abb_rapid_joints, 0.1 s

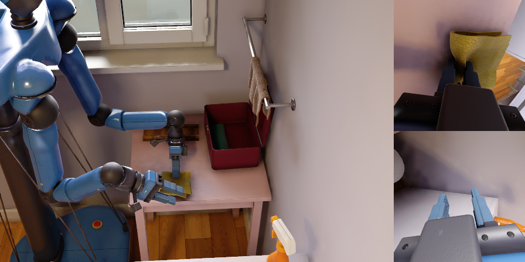R joints 26 -11 143 24 -76 -110, 477 -315 251, 87 1 -50, 50 0 87, 42. L joints -14 9 92 30 -94 15, 478 4 22, -2 -51 -86, -4 -86 51, 19. Torso joints 607. Base. Camera 495 -1392 1468, 4 75 -66, 100 -5 0
T_ROB_R: MoveAbsJ [26.4,-11.0,142.9,24.0,-76.1,-110.2], vmax, fine, tool0;
T_ROB_R: g_MoveTo 42.5;
T_ROB_L: MoveAbsJ [-13.7,9.4,91.6,30.1,-93.9,15.0], vmax, fine, tool0;
T_ROB_L: g_MoveTo 18.7;
Set_torso [607.2];
Set_base [0.0,0.0,0.0];

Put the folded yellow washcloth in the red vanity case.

T_ROB_L: MoveAbsJ [-12.2,8.9,90.7,33.7,-92.6,13.2], vmax, fine, tool0;
T_ROB_L: g_MoveTo 16.9;
Set_base [-0.1,0.0,0.0];
